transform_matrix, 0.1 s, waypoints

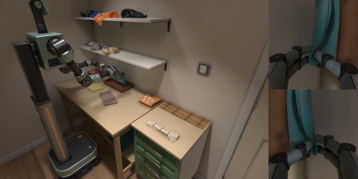R 689 -106 160, 72 39 -58, 63 0 78, 1, tips 0 -9 144, 12 9 146, -12 10 146. L 689 118 160, 72 -40 -57, -62 0 -78, 4, tips 0 11 144, 12 -10 146, -12 -11 146. Base. Camera -274 -1313 816, 60 64 -48, 72 -70 -3
right matrix: -0.306 0.628 0.715 0.689 0.920 0.003 0.392 -0.106 0.244 0.778 -0.579 0.160; gripper: 0.001; thumb: 0.000 -0.009 0.144; index: 0.012 0.009 0.146; middle: -0.012 0.010 0.146
left matrix: -0.313 -0.624 0.715 0.689 -0.917 0.002 -0.400 0.118 0.248 -0.781 -0.573 0.160; gripper: 0.004; thumb: 0.000 0.011 0.144; index: 0.012 -0.010 0.146; middle: -0.012 -0.011 0.146
base: 0.000 0.000 0.000

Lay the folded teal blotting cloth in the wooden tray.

right matrix: -0.304 0.625 0.719 0.709 0.922 0.003 0.388 -0.106 0.240 0.781 -0.577 0.150; gripper: 0.000; thumb: 0.000 0.000 0.140; index: 0.012 0.001 0.143; middle: -0.012 0.001 0.143
left matrix: -0.310 -0.622 0.719 0.709 -0.918 0.000 -0.396 0.117 0.246 -0.783 -0.571 0.149; gripper: 0.000; thumb: 0.000 -0.002 0.139; index: 0.012 -0.001 0.142; middle: -0.012 -0.001 0.142
base: 0.000 0.001 0.000
